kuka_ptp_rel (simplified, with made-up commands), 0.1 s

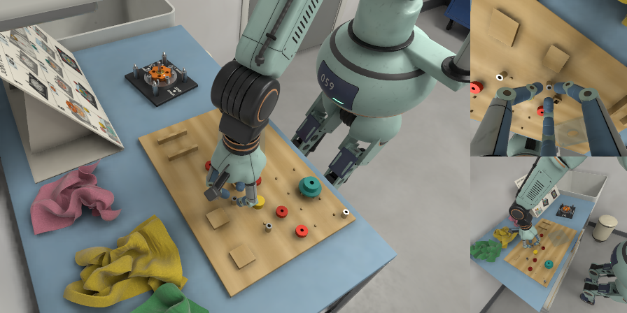R joints -19 43 89 -3 42 111, 516 184 47, 0 0 -100, 0 -100 0, 21, tips 0 -19 146, 16 9 146, -16 9 147. Torso joints 289. Base. Camera 739 479 606, -38 -52 -77, -85 53 6

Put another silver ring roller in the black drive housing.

PTP_REL {A1 0.00, A2 0.29, A3 -0.06, A4 -0.01, A5 -0.23, A6 0.01}
GRIP(21.2)
